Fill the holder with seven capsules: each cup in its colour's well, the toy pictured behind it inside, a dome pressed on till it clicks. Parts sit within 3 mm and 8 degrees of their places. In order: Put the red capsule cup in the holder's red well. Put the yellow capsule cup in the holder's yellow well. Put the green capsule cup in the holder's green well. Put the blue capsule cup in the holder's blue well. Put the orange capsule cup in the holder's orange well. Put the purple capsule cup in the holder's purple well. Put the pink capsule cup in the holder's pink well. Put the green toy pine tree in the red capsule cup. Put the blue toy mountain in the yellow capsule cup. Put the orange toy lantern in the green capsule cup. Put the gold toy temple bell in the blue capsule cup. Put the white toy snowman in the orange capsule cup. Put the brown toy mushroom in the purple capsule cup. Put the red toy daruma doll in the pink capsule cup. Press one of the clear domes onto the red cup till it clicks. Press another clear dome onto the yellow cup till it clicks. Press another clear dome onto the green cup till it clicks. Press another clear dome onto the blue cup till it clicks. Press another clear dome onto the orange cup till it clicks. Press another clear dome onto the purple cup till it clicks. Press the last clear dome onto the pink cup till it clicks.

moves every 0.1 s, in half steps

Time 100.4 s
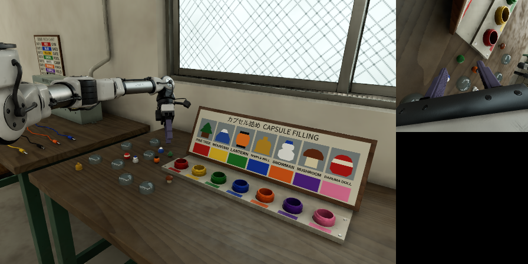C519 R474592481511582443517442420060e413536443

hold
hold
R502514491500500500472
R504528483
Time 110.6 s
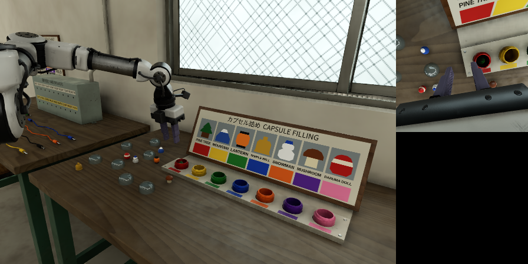C519 R476582461513598517579500439037e381508435

R433498566528500479500e405512461
R434506565528500479500e408524458
R438516563528500479500e418534458
R453532552528500479500e430548463
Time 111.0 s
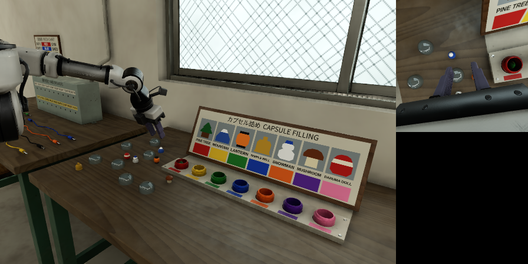C519 R463584475528589535579500439037e363512427

R468544536529500480500e444562470
R486544520528500479500e456574474
R498534509526500480500e462576477
R502520504519500487500e479552485
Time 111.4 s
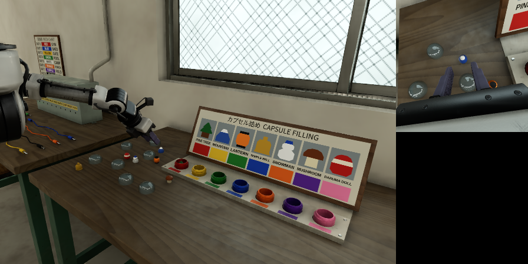C519 R459592480540576552579500439037e353526421

Re491520492
hold
R500498500
R502502501
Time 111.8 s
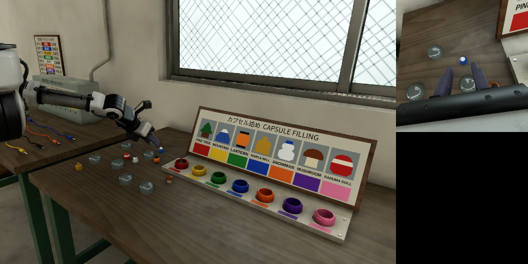C519 R460593480542573554579500439037e351529420

R511514512
R519528524
R527540530
R526542532
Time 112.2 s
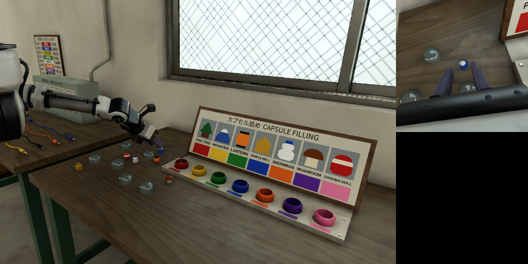C519 R463598484542573554579500439037e355533423

R520534526
R512522517
R506510508
hold
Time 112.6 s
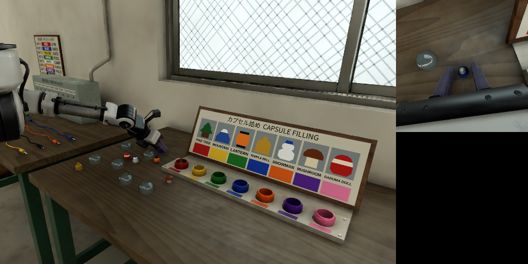C519 R466603488542573554579500439037e359537426

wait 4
R499498502
hold
hold
hold
R500500500500500500483
hold
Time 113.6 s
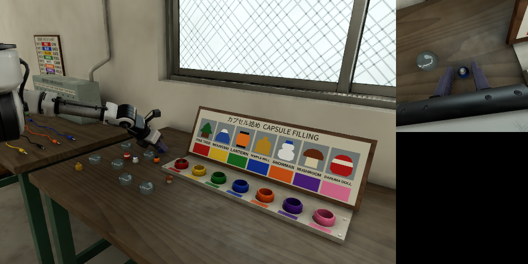C519 R466603488542573554579500439037e359537426

hold
hold
hold
hold
R500492500
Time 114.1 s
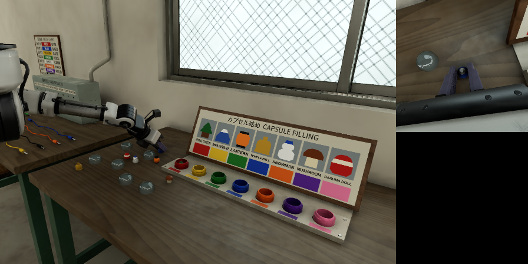C519 R466603488542573554579500439023e359537426

R500474500e499476502
R502454494495500503500e506446508
R511440483484500510500
R529442462479500516500
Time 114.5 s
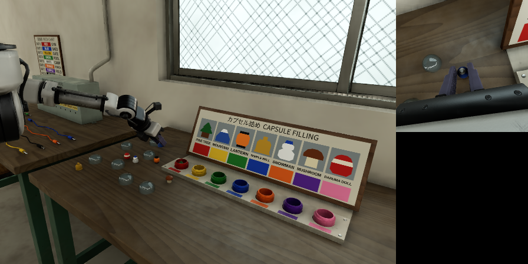C519 R467595487539577551579500439023e361527428

R548454438476500519500
R562476421475500518500e570452534
R568492416475500518500e582466536
R570500415475500518500e590478535
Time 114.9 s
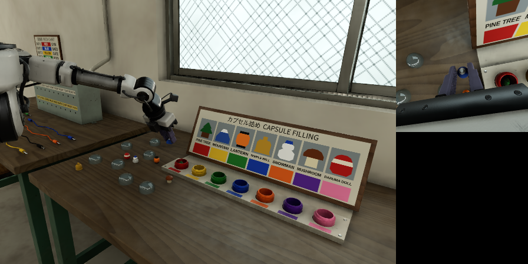C519 R478588472528589537579500439023e375516434

R568504414475500518500e588486531
R568504414476500517500e597490527
R570502415478500518500e595496523
R566504417478500518500e598502519
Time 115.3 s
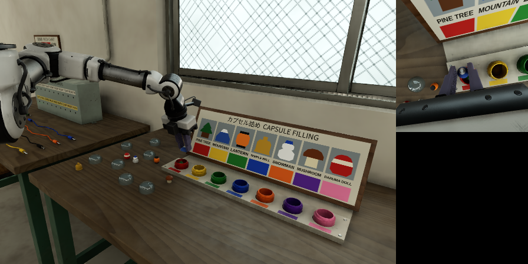C519 R492589455516596521579500439023e394514440

R559506424475500518500e592508514
R546512437475500518500e580514509
R532516454475500518500e566516505
R518516471481500513500
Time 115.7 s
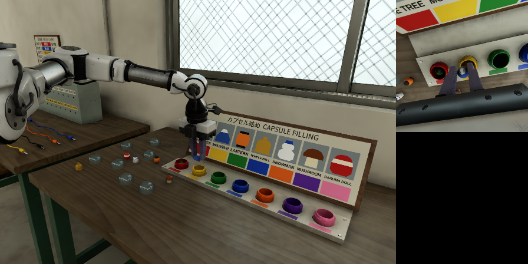C519 R502591441503600504579500439023e411517442

R507508488489500507500
hold
hold
hold
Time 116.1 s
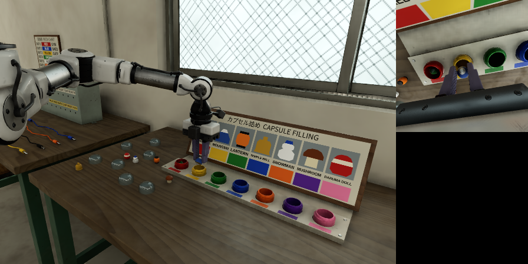C519 R503592440500600499580499439023e414518442

R502514501
R502526501
R502526501
R500518500
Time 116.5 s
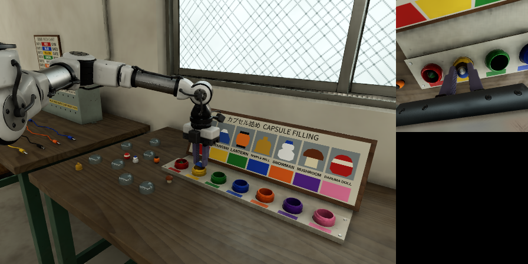C519 R503596440500600499579499439023e414520443

hold
hold
hold
R500500500502500501516
hold
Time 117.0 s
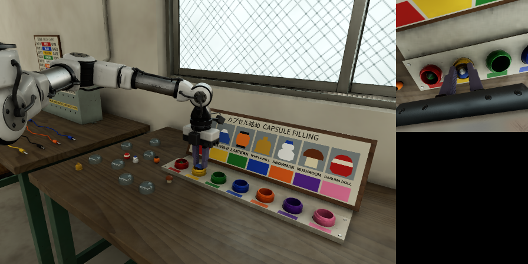C519 R503597440500600499580500439023e414521443

R500500500
hold
hold
hold
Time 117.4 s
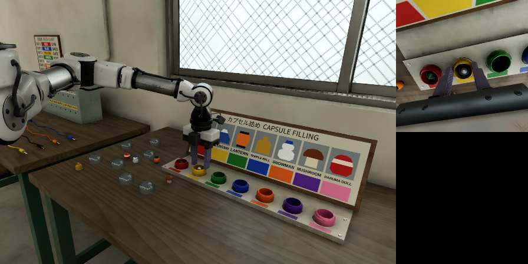C519 R503597440500600500579500439039e414520443

R500494500
R500482500
R500472500
R500470500
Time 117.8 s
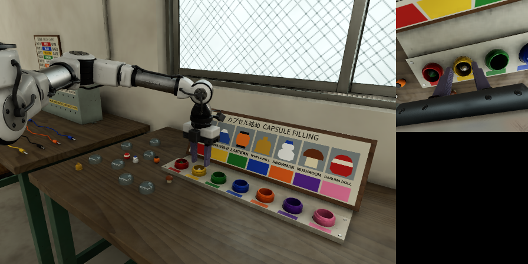C519 R503594440500600500579500439039e414519442

R498476499
hold
hold
R502500501
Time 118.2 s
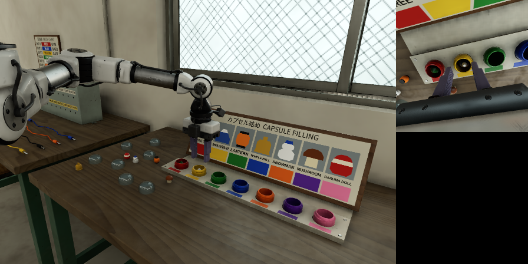C519 R503591440500600500579500439039e414518442

hold
R500500500498500499461
hold
hold
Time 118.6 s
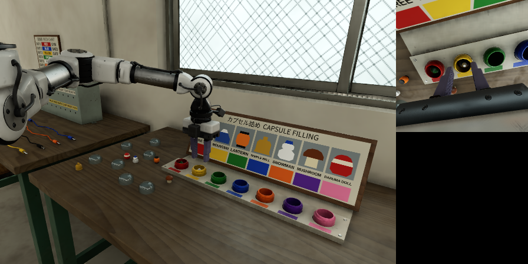C519 R503591440500600499580499439029e413518442

hold
hold
hold
R498510496e500498500
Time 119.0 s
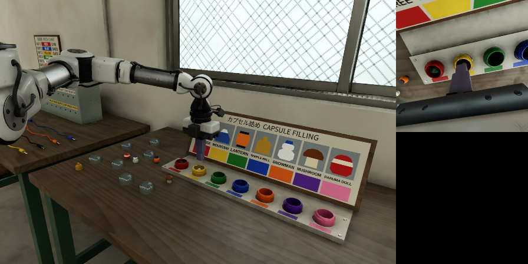C519 R503591440500600499580499439000e413518442

R495528488e500502500
R493538486e499514502
R496536492e499516502
R498524499e502514501
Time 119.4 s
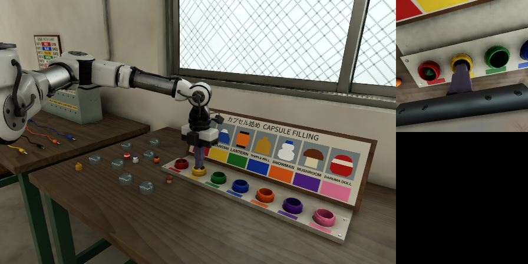C519 R502597438500600499579499439000e413520443

R500512500
hold
R500504503
R499504504
R498504506
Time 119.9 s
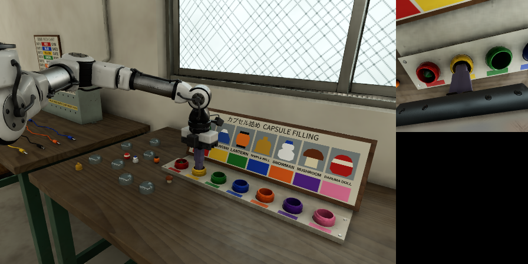C519 R502598438500600499579499439000e413521443

R498504506
hold
R500498503
R500488500
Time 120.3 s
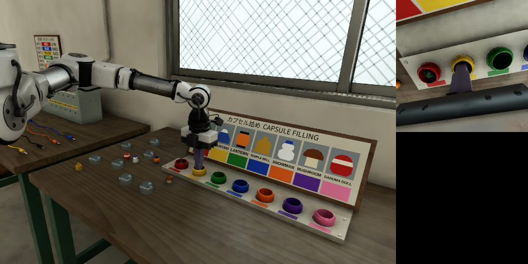C519 R502598438500600499579499439000e413521443

R500474500
R500464497
R500458497
R501454498e498470496
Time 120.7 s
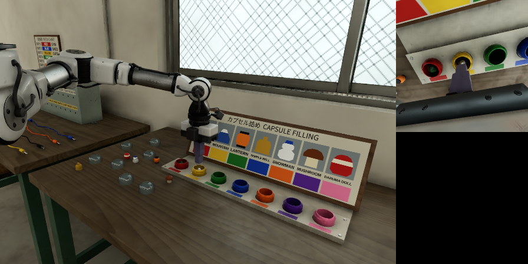C519 R502591438500600499580499439000e412518442

R500464500
R501480498
hold
hold
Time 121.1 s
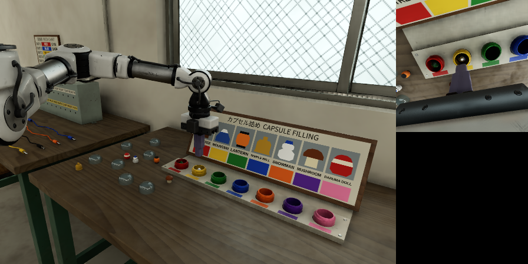C519 R502586438500600499580499439000e412515442

hold
hold
hold
R500502500
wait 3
R495486503500500500532
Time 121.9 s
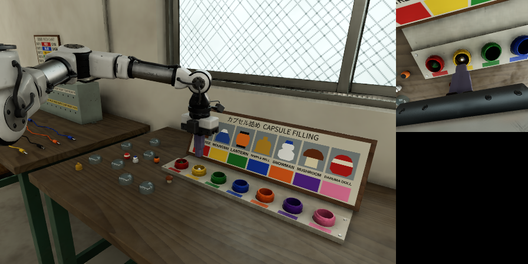C519 R502587438500600499580499439000e412515442

R484474510
R460476527502504501500
R436488540502510501500
R416498552502512501500e418496492
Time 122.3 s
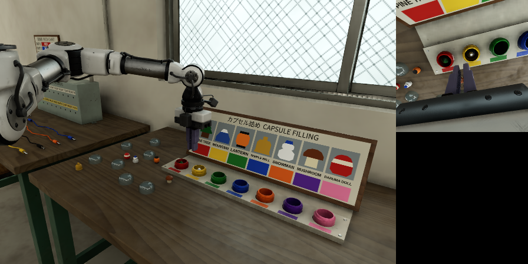C519 R494583443500600500578500437015e405513441

R407500560500510500500e409498488
R401502564500510500500e410500483
R402506562500510500500e416504480
R413518555502510501500e430510481
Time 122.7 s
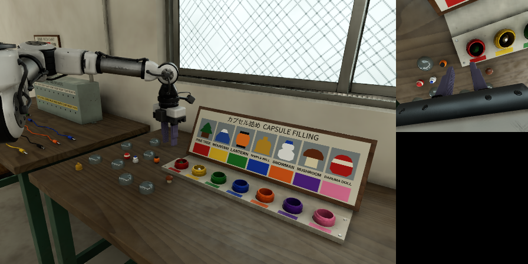C519 R475583455500600500573500431032e386513438

R428528547502510501500e446514484
R455538530502512501500e466516491
R477540515502510501500
R495528503
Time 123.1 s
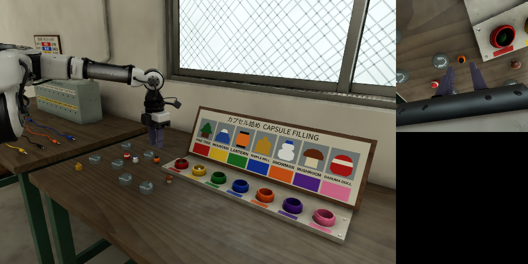C519 R464590462500600501567500426032e379517436

R499510502500502500500
hold
hold
R500524500
